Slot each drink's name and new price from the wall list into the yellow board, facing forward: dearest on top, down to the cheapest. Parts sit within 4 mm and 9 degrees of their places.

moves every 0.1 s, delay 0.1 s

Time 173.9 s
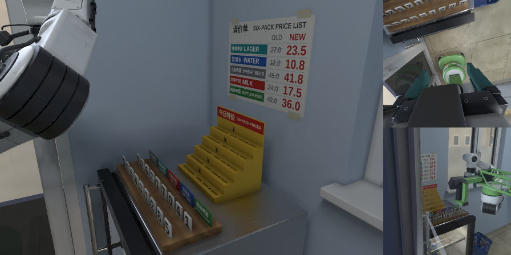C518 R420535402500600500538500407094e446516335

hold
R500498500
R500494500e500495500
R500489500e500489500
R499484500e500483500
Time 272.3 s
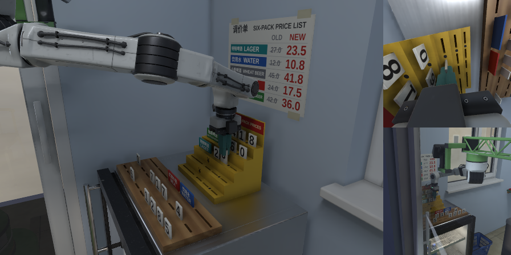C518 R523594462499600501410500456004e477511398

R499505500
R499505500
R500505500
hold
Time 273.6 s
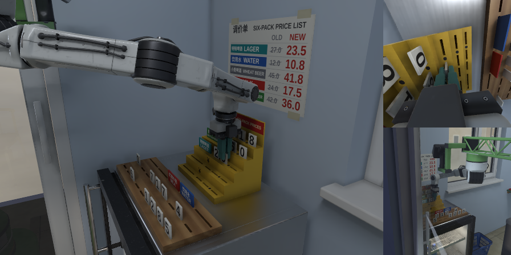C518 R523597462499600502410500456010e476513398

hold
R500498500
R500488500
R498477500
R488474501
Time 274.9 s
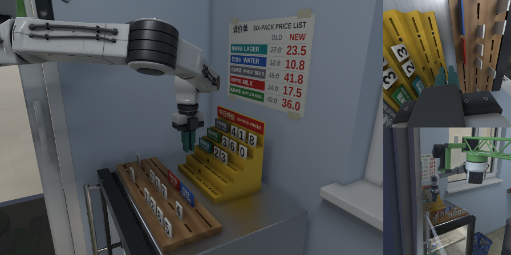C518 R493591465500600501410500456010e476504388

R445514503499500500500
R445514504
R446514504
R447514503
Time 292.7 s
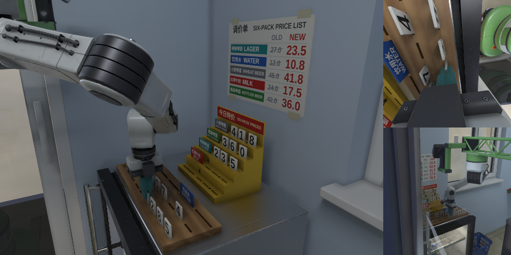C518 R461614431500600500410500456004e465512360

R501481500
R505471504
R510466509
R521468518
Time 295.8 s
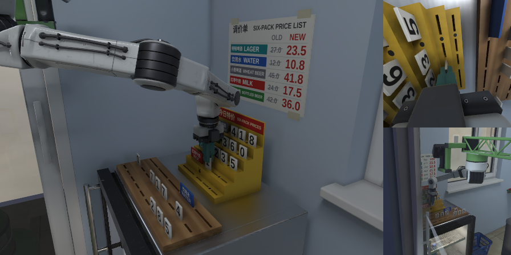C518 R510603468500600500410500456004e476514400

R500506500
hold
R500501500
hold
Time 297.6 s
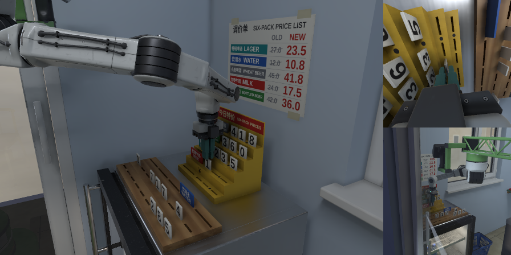C518 R509598468500600500410500456010e477511397

R467495472500500501511
R463504468
R463510467
R462514467500500500500
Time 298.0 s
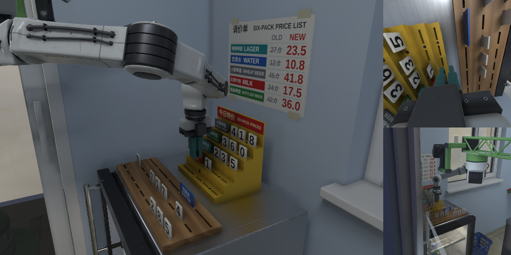C518 R497594457500600500410500456014e475505383

R463515467
R465515469
R468515472
R475513479
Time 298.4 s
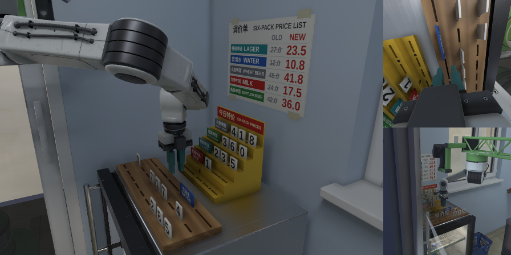C518 R483600445500600500410501456021e470506370

R484510486
R492508493
R497507497
hold
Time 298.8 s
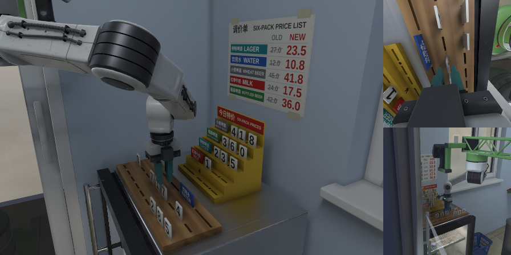C518 R474605437500600501410500456021e468507364

hold
hold
R499512500
R499522500499500500479
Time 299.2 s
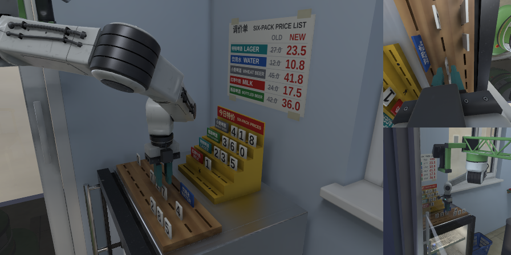C518 R473606437500600500410500456021e468508365

R499519500
R500509500
hold
hold
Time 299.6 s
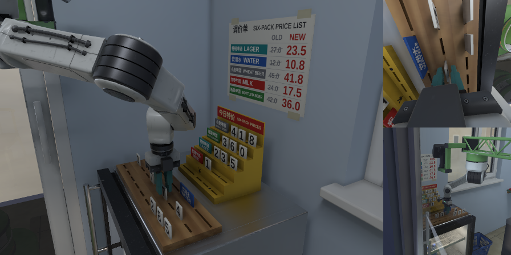C518 R473613437500600499410500456021e468512366

R499500500
hold
hold
hold
hold
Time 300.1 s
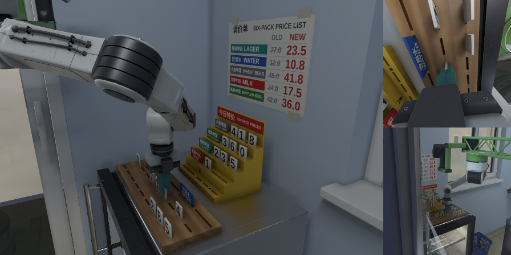C518 R473613437500600500410500456004e468512366

R500491500
R500481500
R504471502
R511467506e501483498
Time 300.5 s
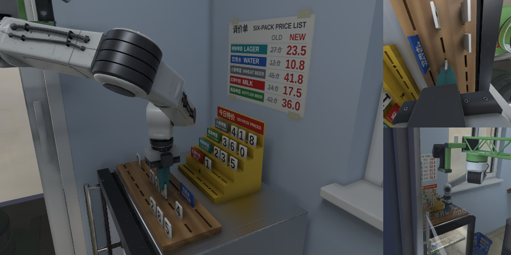C518 R473608437500600499410500456004e468510366

R523469512
R534475517
R541483522
R543490523
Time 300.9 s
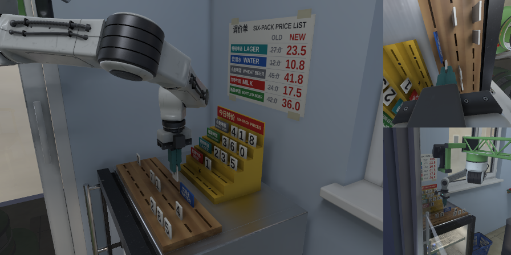C518 R485596442500600499410499456004e470504368

R544496524
R544498524
R542500523
R538501520
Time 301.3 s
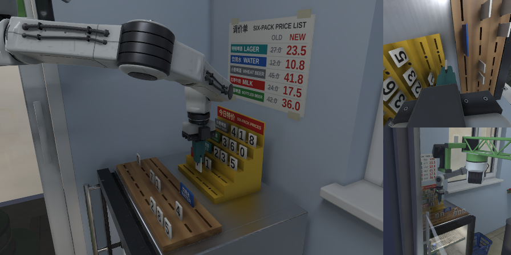C518 R503595452499600499410499456004e474505380

R530503515
R521503510
R510505505
R503505502
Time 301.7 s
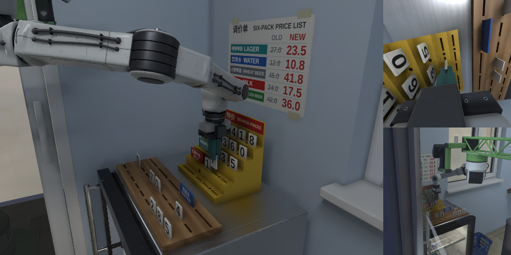C518 R515596458500600499410499456004e476509391

R501504500
hold
hold
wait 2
R499500500501500500500
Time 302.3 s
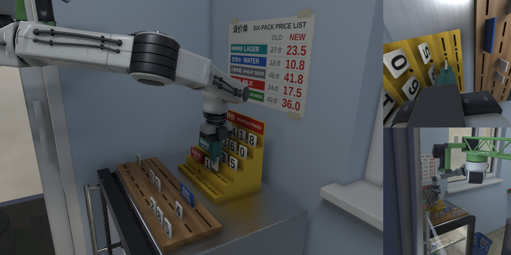C518 R515597458500600499410500456004e476510392

R499501500
R500503499501500501500
R500505500
R500506500
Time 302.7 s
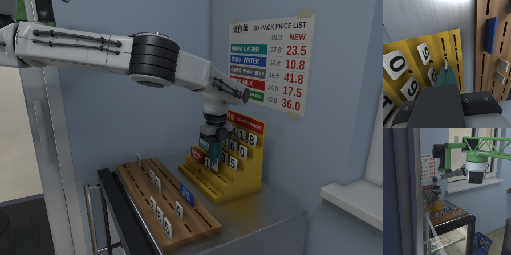C518 R515598458499600501410500456004e476511392

R500506500
R500505500
R499505500
R499505500
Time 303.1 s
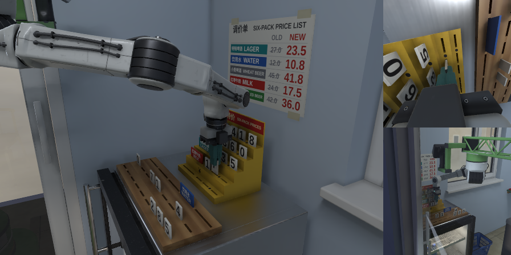C518 R515601458499600501410499456004e476512392

R500506500
R500505500
R500505500
R500505499
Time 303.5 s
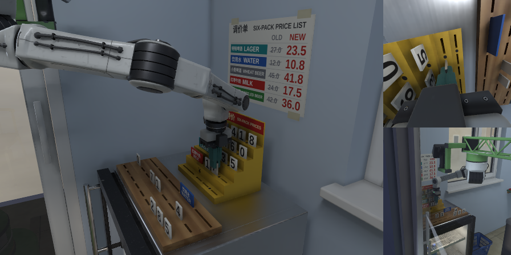C518 R515603458499600501410500456004e476514393

R500505500
R500503500
hold
hold
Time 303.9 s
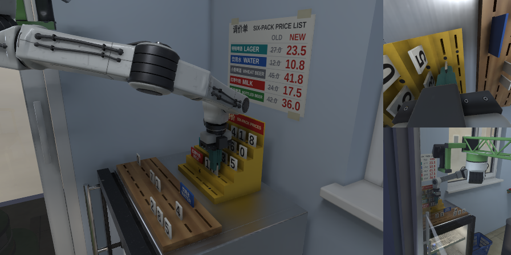C518 R515605458499600501410499456004e476515393

R500500500500501500514
R500500500500501500506
hold
hold
hold
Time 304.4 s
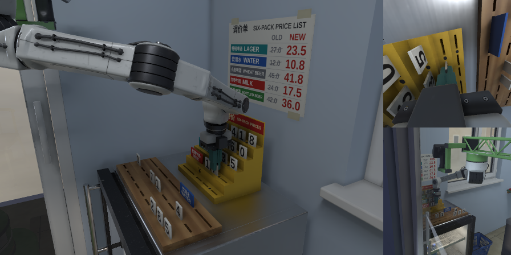C518 R515605458499600501410499457004e476515393

hold
hold
hold
R500488500
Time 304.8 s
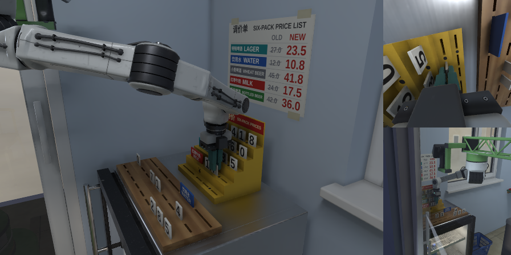C518 R515605458499600501410499457010e476515393

R499477498
R494474489
R488480479
R483488467
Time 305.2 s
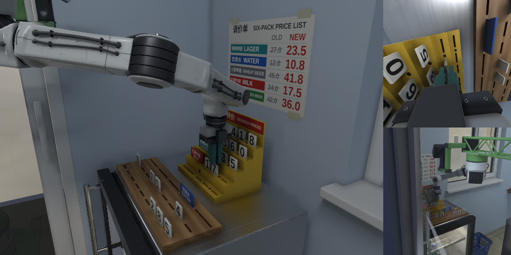C518 R514598457499600501410500457010e476510389

R478496459500500500511
R475501455
R475503454
R476506454
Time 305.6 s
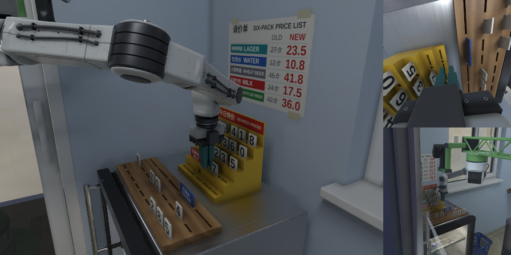C518 R505595441500600501410500457010e471505372

R476507454499499500500
R475508455
R475508455
R475508454
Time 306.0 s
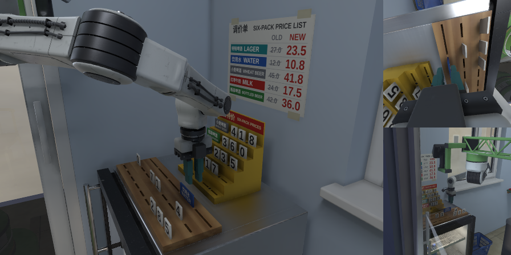C518 R495598421500600500410500456021e462503355

R476508455
R477509457
R479509461
R484508470
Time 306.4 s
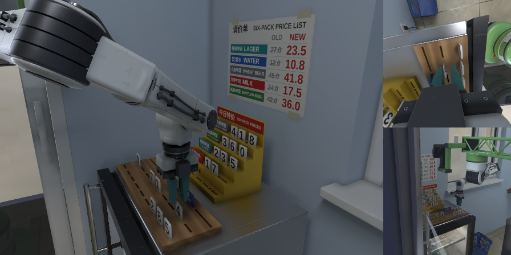C518 R484602402500600500410500456021e450502340

R489508480
R494507490
R497506496
R499504499
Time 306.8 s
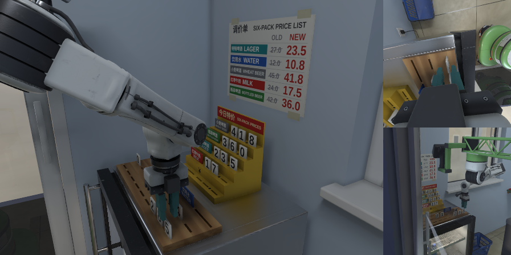C518 R479605393500600500410500456021e444502334

hold
hold
hold
R500511500e500511501
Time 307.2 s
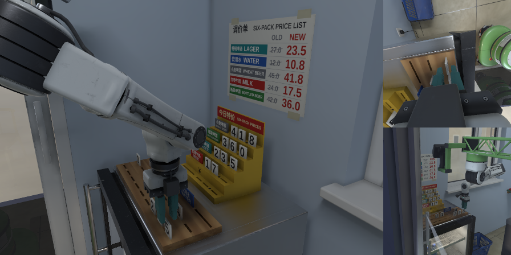C518 R479606393500600500410500456021e444503334

R500522500500500500479
R500520500
R500509500
R500502500
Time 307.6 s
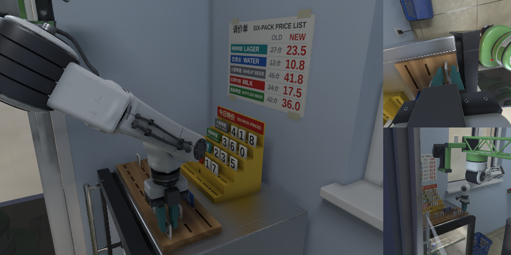C518 R479613393500600500410500456021e444508334

hold
R500500500
hold
hold
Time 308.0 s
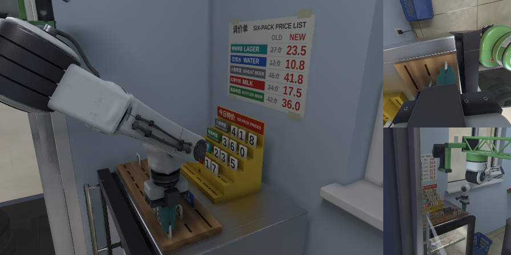C518 R479613393500600500410500456004e444508335

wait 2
R500491500
R501481501
R504470506
R509465513
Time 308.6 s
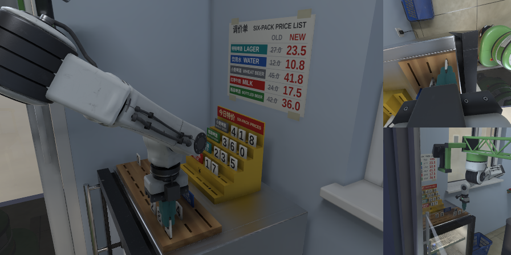C518 R479608393500600500410500456004e444505334

R519467525
R527474535
R533484542
R534492544
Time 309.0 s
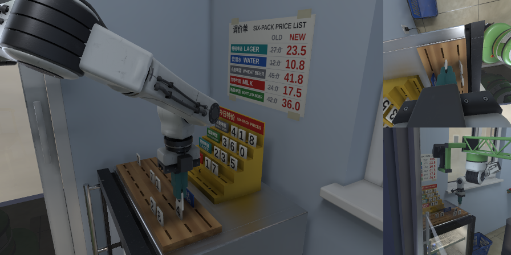C518 R488596405500600500410500456004e451499340

R534498545
R535500545
R534503544
R534504544
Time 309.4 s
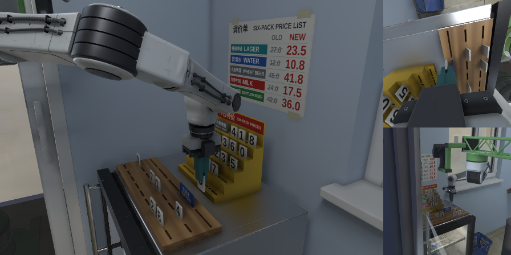C518 R504595423499600500410499456004e464502357

R533505543
R532506541
R525506533
R518506522
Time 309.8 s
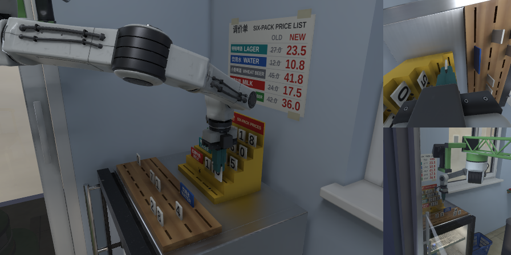C518 R517597441499600500410499456004e473507377

R510506511
R504506504
R501504501
hold
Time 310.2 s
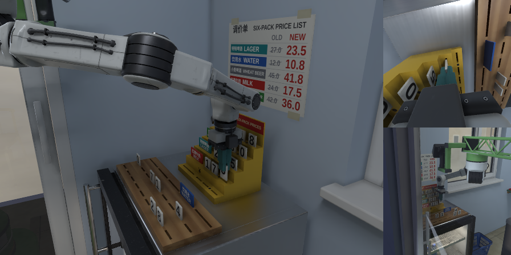C518 R521600446500600500410500456004e475511385

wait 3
R500500499
R500502499501501500500
R500504499
R500504500501500501500
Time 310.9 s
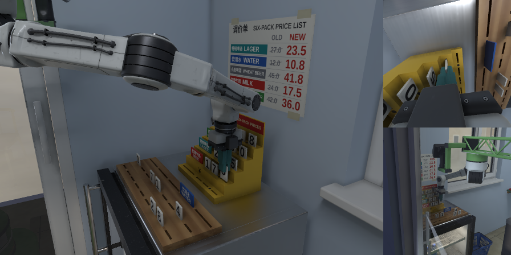C518 R521600446500600500410500456004e475511385

R500505500
R500505500500500500500
R500505500
R500505500
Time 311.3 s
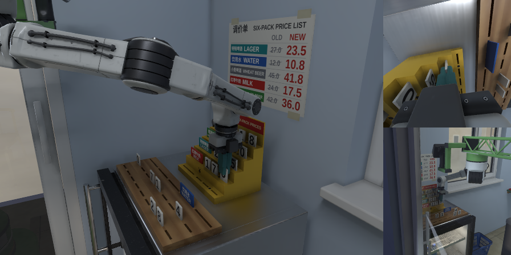C518 R521603445499600501410500457004e474513385

R500506500
hold
hold
hold
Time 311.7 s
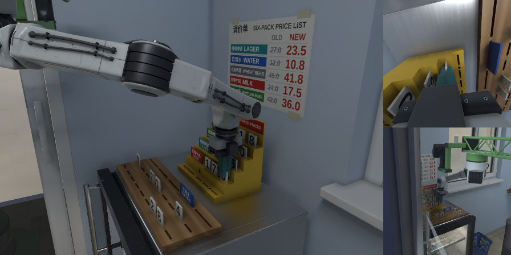C518 R522605445499600501410500457004e474514386

R499500500500500500515
R499500500500500500506
hold
hold
hold
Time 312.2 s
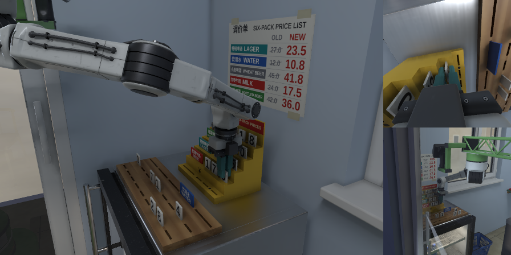C518 R521605445499600501410500457017e474514386

hold
hold
hold
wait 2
R500488500
